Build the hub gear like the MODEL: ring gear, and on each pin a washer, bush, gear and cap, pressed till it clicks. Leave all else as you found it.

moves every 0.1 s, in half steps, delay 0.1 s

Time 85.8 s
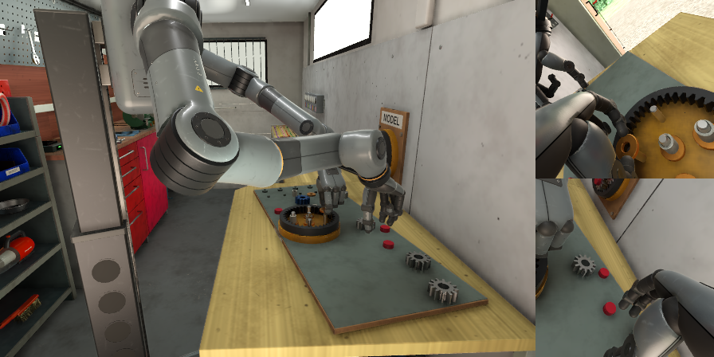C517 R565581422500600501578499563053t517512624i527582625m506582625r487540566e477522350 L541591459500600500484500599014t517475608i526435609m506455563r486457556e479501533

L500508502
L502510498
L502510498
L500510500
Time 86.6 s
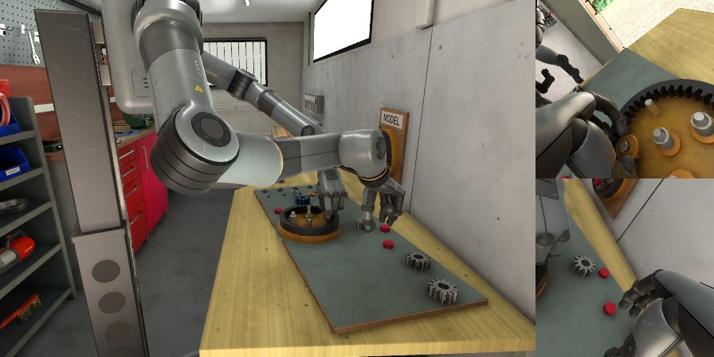C517 R565581422500600501578499563053t517512624i527582625m506582625r487540566e477522350 L541595459500600500484500599014t517475608i526435609m506455563r486457556e478504531

hold
hold
hold
Lt501498499i500503499
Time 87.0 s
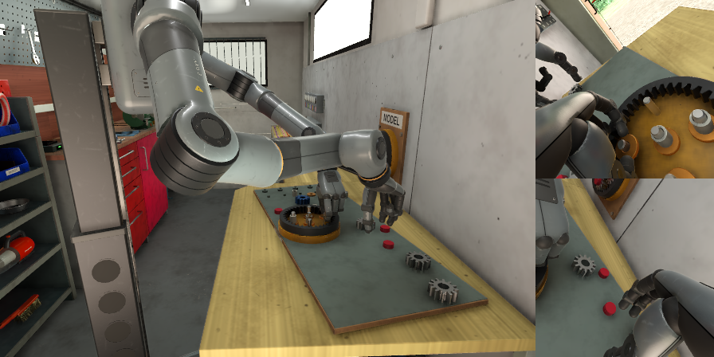C517 R565581422500600501578499563053t517512624i527582625m506582625r487540566e477522350 L541596459500600500484500599014t517475608i526435610m506455563r486457556e478505530

Lt500501500i500501500
Li500499500
Lt500502500i500498500
Lt500503500i500497500
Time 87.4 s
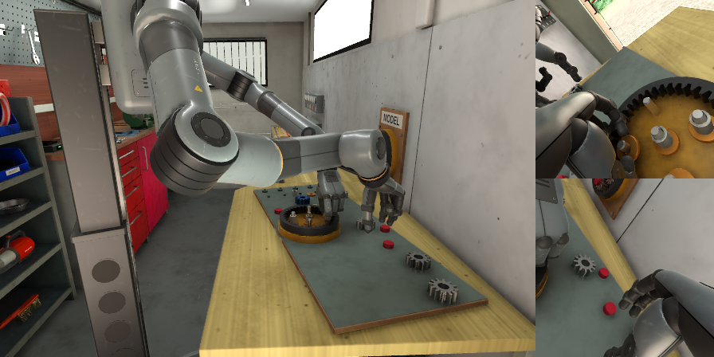C517 R565581422500600501578499563053t517512624i527582625m506582625r487540566e477522350 L541596459500600500484500599015t517476608i526434610m506455563r486457556e478504530

Lt500503500i500497500
Li500496500m500501505r500502504
Li500497499m500500506r500501505
Lt500500499m500500506r500501505
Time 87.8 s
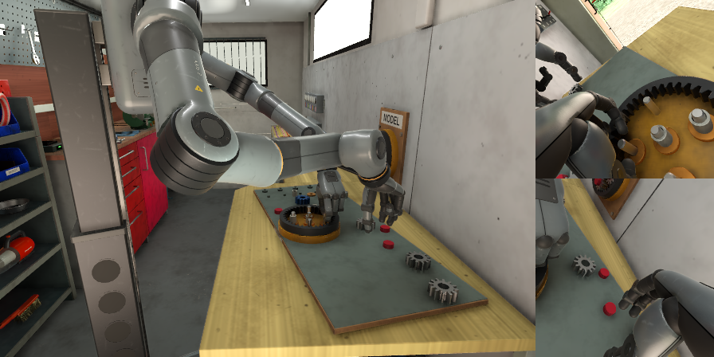C517 R565581422500600501578499563053t517512624i527582625m506582625r487540566e477522350 L541596459500600500484500599020t517479608i526430610m506456566r487459558e478504530

Lm500500506r500501506
Lm500500505r500501505
Lm500501504r500501504
Lm500500502r500500502
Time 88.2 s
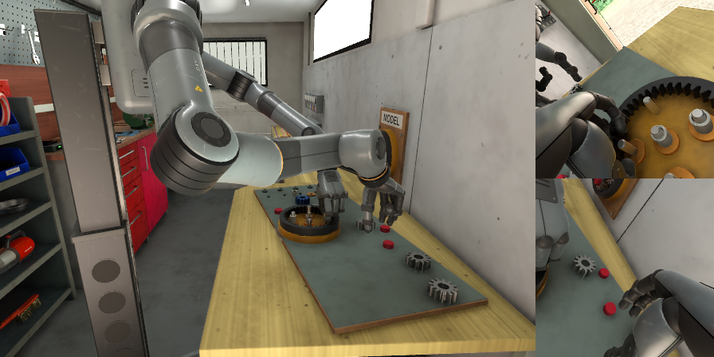C517 R565581422500600501578499563053t517512624i527582625m506582625r487540566e477522350 L541596459500600500484500599020t517479607i526429609m506456573r487460565e478504530

hold
hold
L500486502t500505500i500495500
R499500504 L499472508
R496500518500498500500 L500470532500498500500
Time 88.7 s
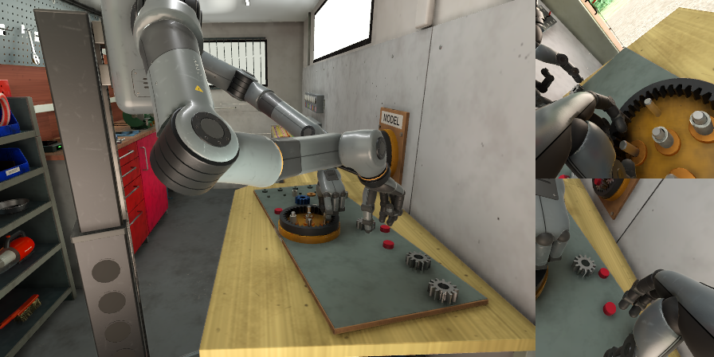C517 R565581422500600501578499563053t517512624i527582625m506582625r487540566e477522350 L541594459500600500484500599024t517481607i526426609m506456575r487460567e478504531

R493504535500496500500 L500480561500494500500e488478545
R488508561500492500500 L500492587500488500500e479482554
R483512582500488500500 L499502599500484500500e470488557
R481512598500482500500 L498508603500482502500e465496554
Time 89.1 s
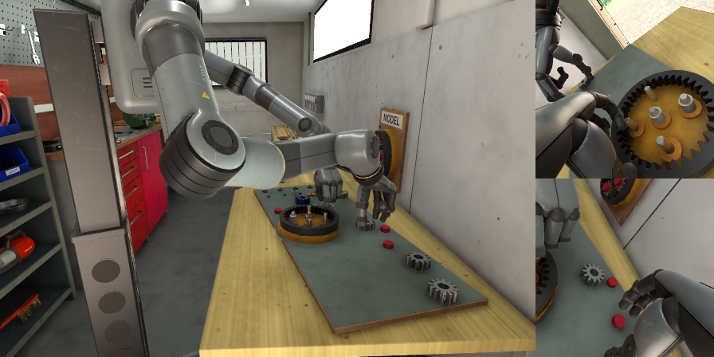C517 R563582431500600501575499566053t517512624i527582625m506582625r487540566e479525353 L541591473500600500478500598028t517484607i527424609m506456575r487460567e475499540

R480512606500480500500 L498508603500482502500e461496549
R480512606500480500500 L498508603500480500500e462496545
R477512608500478500500 L500508603500478500500e464494542
R477514608500478500500 L498510603500480500500e465496536
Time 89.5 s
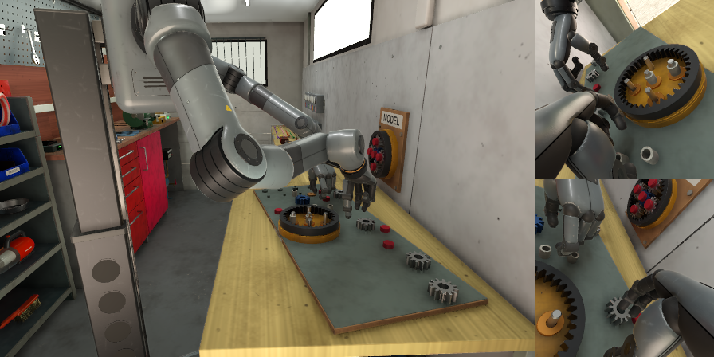C517 R559585454500600500565500576053t517512624i527582625m506582625r487540566e486531364 L541592496500600500464500593028t517484607i527424609m506456575r487460567e467498551

R479514608500478500500 L500506603500480500500
R479512608502478500500 L500506601500480500500
R478514606502480500500 L499508599500482500500
R481514598502484500500 L500510591500486500500
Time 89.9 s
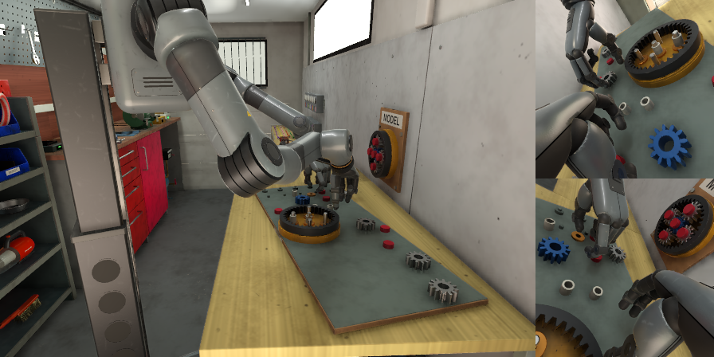C517 R554588478500600500551500586053t517512624i527582625m506582625r487540566e493535379 L541594518500600499450501587028t517484607i527424609m506456575r487460567e460498558

R483514584500488500500 L500512577500488500500e487504508
R489520553500492498500 L500518546e500508498
R495524524 L501520520502498500500e503512492
R499516504 L500514502
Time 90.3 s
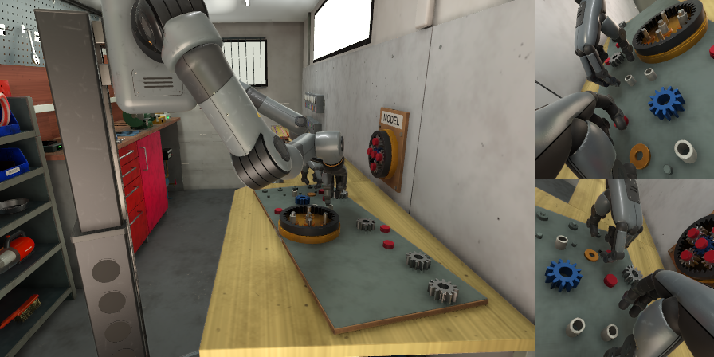C517 R551592493500600500544500590053t517512624i527582625m506582625r487540566e497536393 L541597532500600499444501583028t517484607i527424609m506456575r487460567e456500560

hold
R500500498 L500500500
hold
hold
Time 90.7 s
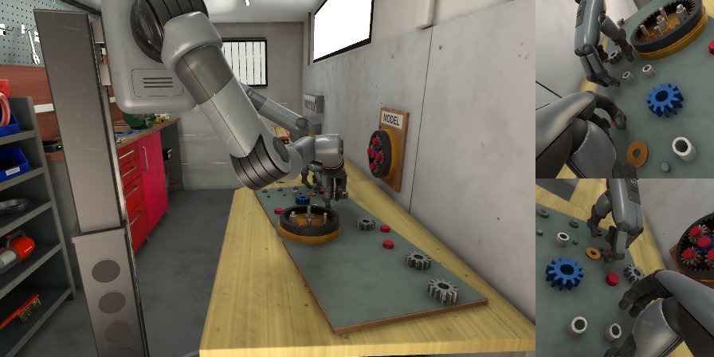C517 R551593493500600500544500590053t517512624i527582625m506582625r487540566e497537394 L541599531500600500444500583028t517484607i527424609m506456575r487460567e456501559

hold
L500502498
L500506500
L500508502
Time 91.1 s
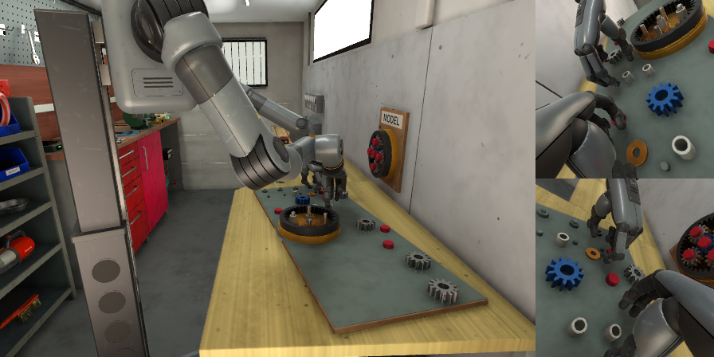C517 R551593493500600500544499590053t517512624i527582625m506582625r487540566e497537394 L541599531500600500444500583028t517484607i527424609m506456575r487460567e456501559

L500508502
L500510500
L500510500
L500510498
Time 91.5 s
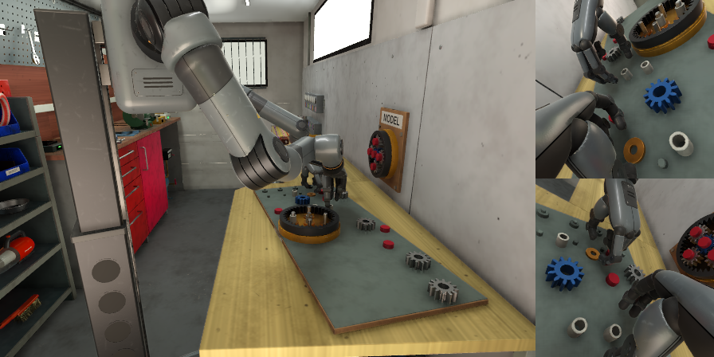C517 R551593493500600500544500590053t517512624i527582625m506582625r487540566e497537394 L541601532500600500444500583028t517484607i527424609m506456575r487460567e457503558

L500510500
L498512500
L498510500
L500510500
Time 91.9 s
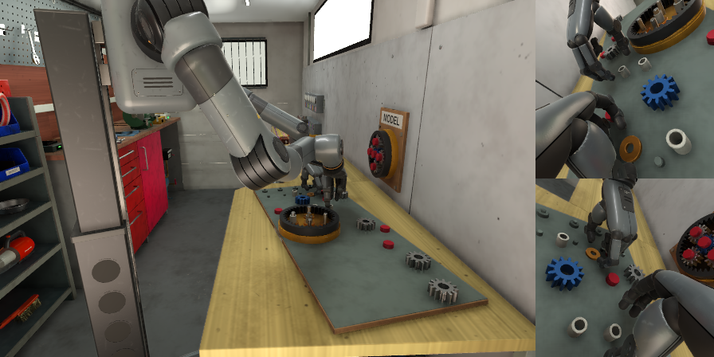C517 R551593493500600500544499590053t517512624i527582625m506582625r487540566e497537394 L541604532500600500444500583028t517484607i527424609m506456575r487460567e457504557

L500510500
L500510500
L500508500
L500506500
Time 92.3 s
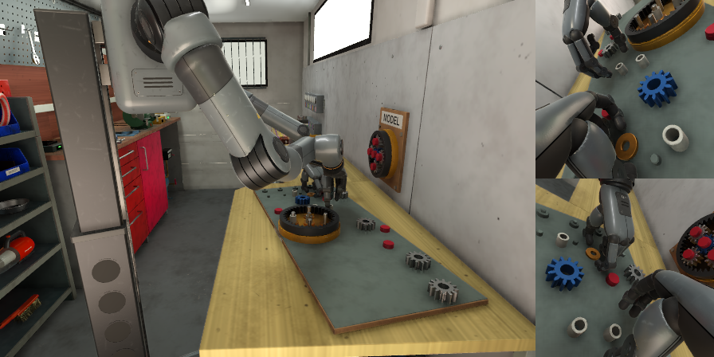C517 R551593493500600500544499590053t517512624i527582625m506582625r487540566e497537394 L541606532500600500444500583027t517484607i527424609m506456575r487460567e458506556

hold
L500500500
hold
hold
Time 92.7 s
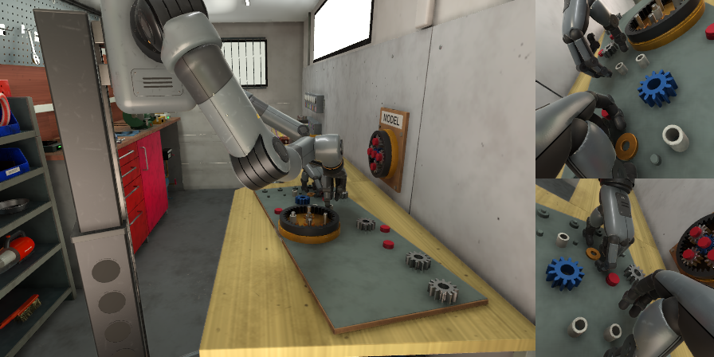C517 R551593493500600500544499590053t517512624i527582625m506582625r487540566e497537394 L541606532500600500444500583027t517484607i527424609m506456575r487460567e458506555

hold
Li500499501
hold
Lt501497500i500503500
Lt500495500i499505500
hold
Lt500496500i500505500
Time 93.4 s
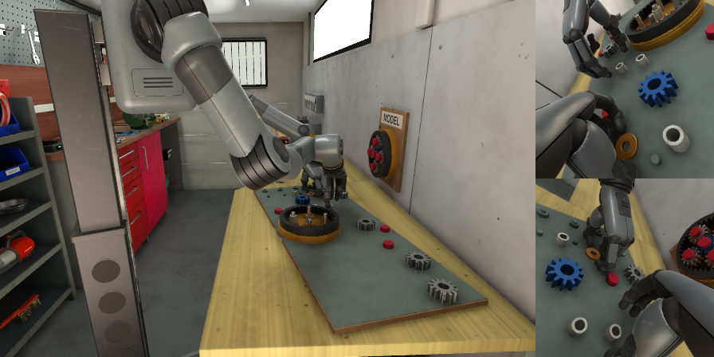C517 R551593493500600500544499590053t517512624i527582625m506582625r487540566e497537394 L541606532500600500444500583023t517480607i526427609m506456575r487460567e458506555

Li499505500
hold
Lt500498500i500505500
Lt500497500i500505500
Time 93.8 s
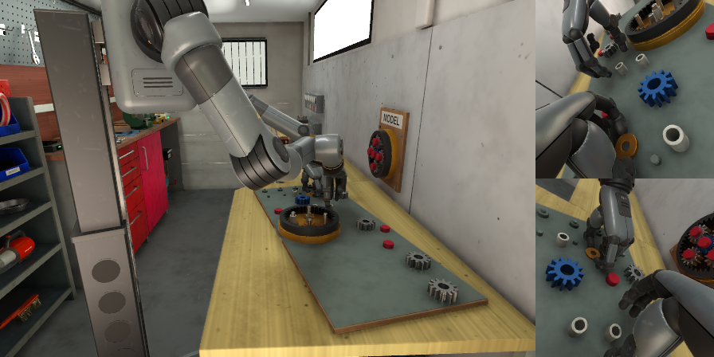C517 R551593493500600500544499590053t517512624i527582625m506582625r487540566e497537394 L541606532500600500444500583017t517477607i526432609m506456575r487460567e458506555

Li500500501
Lt500500499i500501500
Lt501498499i500503498m500500498r500500498
Lt501497499i500504498m500500497r500500497
Lt500496499i499505498m500500497
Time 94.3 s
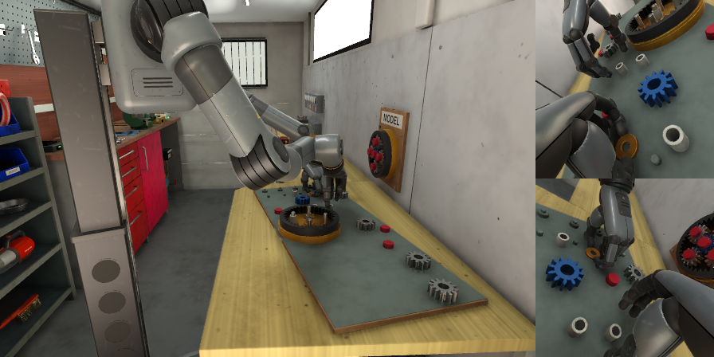C517 R551593493500600500544499590053t517512624i527582625m506582625r487540566e497537394 L541606532500600500444500583015t517476607i526434609m506456574r487460566e458506555

L500498500m500500497r500500497
L500496500m500500497r500500497
L500494500m500500497
L500494500t501497499i500506498m500500497r500500497
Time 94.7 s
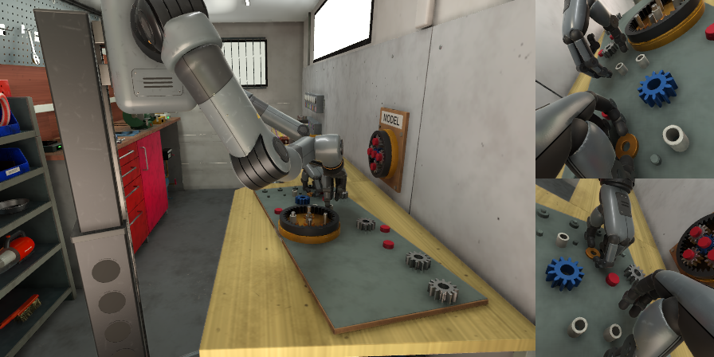C517 R551593493500600500544499590053t517512624i527582625m506582625r487540566e497537394 L541605532500600500444500583014t517475607i526434609m506456570r487460562e458506556

hold
Lm500500497r500499497
L500498500
hold
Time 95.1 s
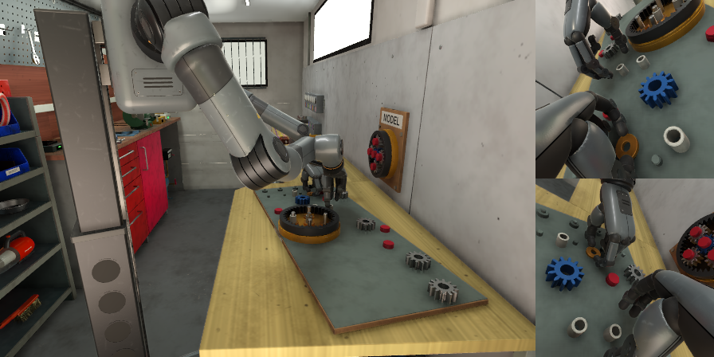C517 R551593493500600500544500590053t517512624i527582625m506582625r487540566e497537394 L541605532500600500444500583014t517475608i526434609m506456567r487459559e457506556

R500496500 L500494500m500499498r500499498
R500484500 L500482500
R501468494 L499466494
R503450478500502500500 L497450477
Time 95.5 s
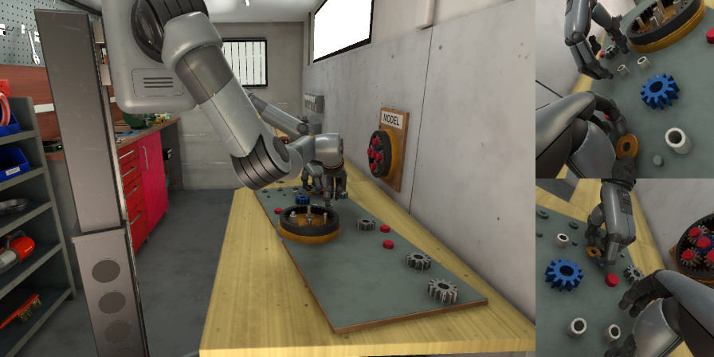C517 R551592493500600500544499590053t517512624i527582625m506582625r487540566e497536393 L541603532500600500444500583014t517475608i526434609m506455564r487458557e457505557

R506442456500504500500 L494444455500498500500
R510458427500510500500 L490458426500494500500e502454518
R513478405500518500500 L485476405500490500500
R514488395500522502500 L484488397500488500500
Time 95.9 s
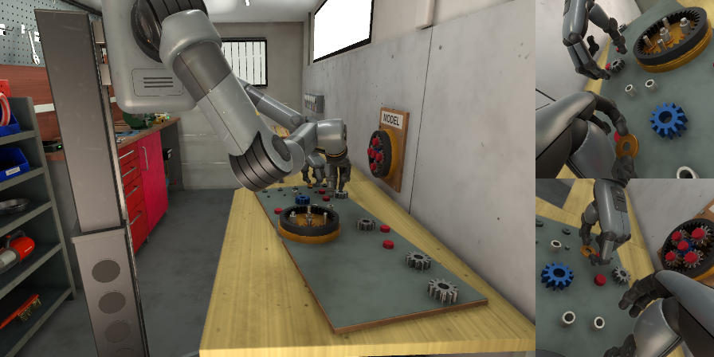C517 R552582484501600501547499588053t517512624i527582625m506582625r487540566e497535385 L540593523500600500443500582014t517475608i526434609m506455564r487458556e456496562

R516490395500524502500 L482492395500486502500
R516492395498526500500 L482492393498486502500
R516492397498528500500 L482492393498486500500
R514492397500526500500 L482492395498484498500
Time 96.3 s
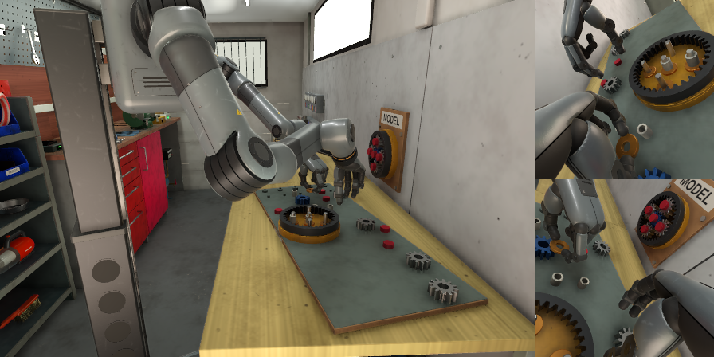C517 R556579461500600501562499578053t517512624i527582625m506582625r487540566e488533369 L536591500499600500435499576014t517475608i526434609m506455564r487458556e460493561

R514492399500524500500 L484492397500482498500
R513494407498520500500 L485490399500484498500
R512500423498514500500 L486490397500484500500
R508514453500508500500 L486492397500486500500
